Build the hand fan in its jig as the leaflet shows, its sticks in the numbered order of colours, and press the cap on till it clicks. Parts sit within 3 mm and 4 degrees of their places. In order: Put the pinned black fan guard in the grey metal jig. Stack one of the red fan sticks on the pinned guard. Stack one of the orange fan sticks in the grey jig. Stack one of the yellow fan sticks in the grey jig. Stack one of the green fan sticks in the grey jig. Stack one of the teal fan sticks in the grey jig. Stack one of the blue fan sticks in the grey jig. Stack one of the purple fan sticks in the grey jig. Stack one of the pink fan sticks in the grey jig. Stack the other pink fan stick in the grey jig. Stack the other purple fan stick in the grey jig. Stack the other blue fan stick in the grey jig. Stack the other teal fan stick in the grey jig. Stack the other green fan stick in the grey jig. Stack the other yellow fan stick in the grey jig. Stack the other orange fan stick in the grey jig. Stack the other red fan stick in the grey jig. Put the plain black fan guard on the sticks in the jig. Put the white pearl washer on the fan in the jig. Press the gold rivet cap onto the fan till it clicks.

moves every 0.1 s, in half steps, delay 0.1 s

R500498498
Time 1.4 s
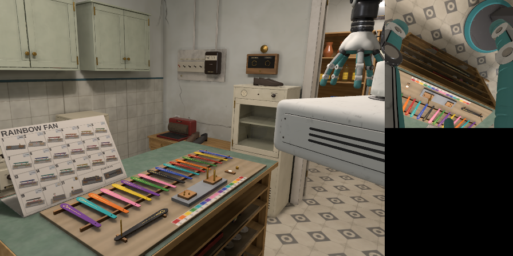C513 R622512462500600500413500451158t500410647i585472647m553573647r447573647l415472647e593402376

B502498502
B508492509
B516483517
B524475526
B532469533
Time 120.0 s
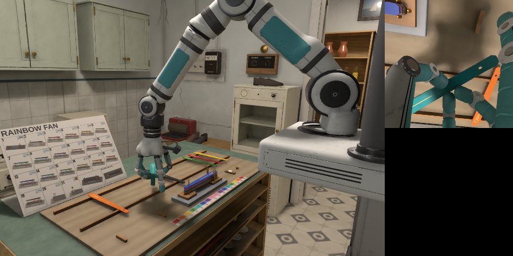C513 R470597472500600500400500498014t500484632i594470643m509512632r491513632l406469642e531454452

R611498550500562498500
R609498549500560498500
R601500546500556500500
R576500535502544500500
R550498522502528498500
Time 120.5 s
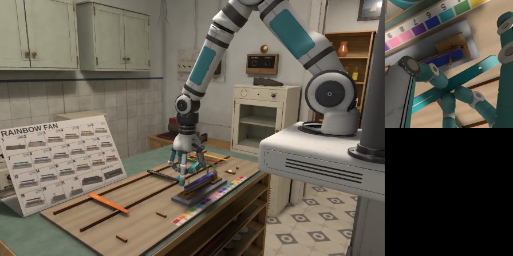C513 R497597485499600500414500551014t500484632i594470643m509512632r491513632l406469642e543447459

R525498511500514498500
hold
R502498500
hold
R502500500
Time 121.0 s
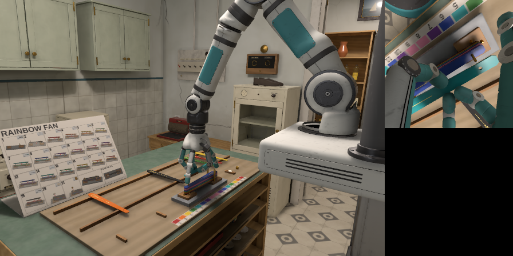C513 R502597487500600500419500559014t500484632i594470643m509512632r491513632l406469642e544446459

R502508500497498494500
R504514500493500489500
R502516500493500493500
R502514502
R504514500500500500500t500504497m500498499r500497499
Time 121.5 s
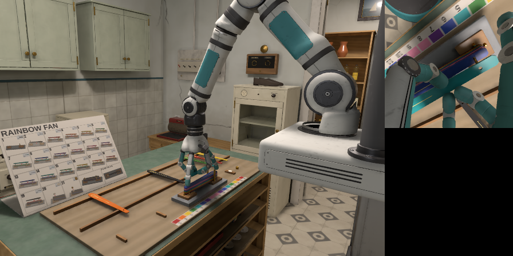C513 R502601487505600496419507558014t500484632i594470643m509512632r491513632l406469642e541450462

R504516500
R502526500
R502534500
R502522500
hold
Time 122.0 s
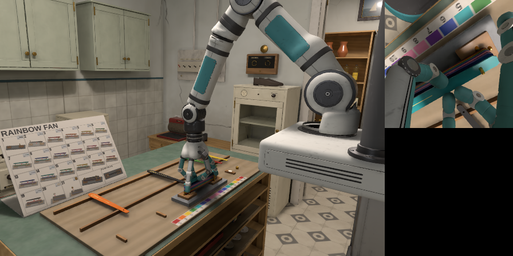C513 R502607487506600496419507558014t500484632i594470643m509512632r491513632l406469642e537454464

R504498500
hold
hold
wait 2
Rt500503498m500499500r500498499
R502500500t500501500r500499500
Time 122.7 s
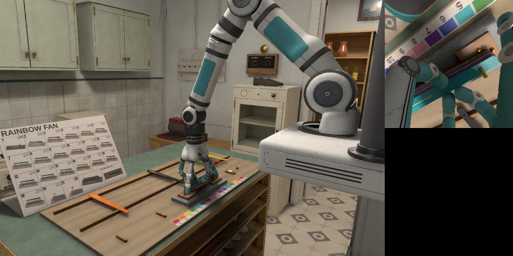C513 R502608487505600496419507558014t500484632i594470643m509512632r491513632l406469642e537454464

Rt500499500m500501500r500501500
Rm501501500r499501500
Rt500499500
R504494500t500497500i504498497m502503500r498502500l496499498
R506480503500498500500t500494500i508497495m504505500r496505500l492498495
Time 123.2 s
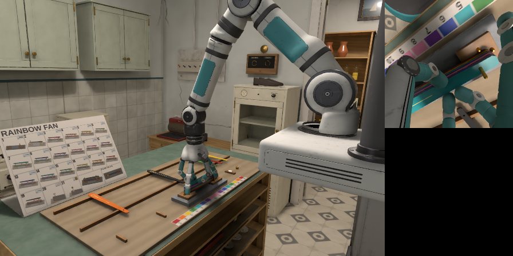C513 R502608487505600496419507558016t500483632i594470643m509513632r490513632l406469642e537454464

R509466511500492500500t500494500i513496491m504505500r496505500l489496493
R516458534500476502500i512496491l491497494
R523462561500460502500i510497492l493499495
R524476585502450502500i507498494l491498493
R518490599502444502500l493498494
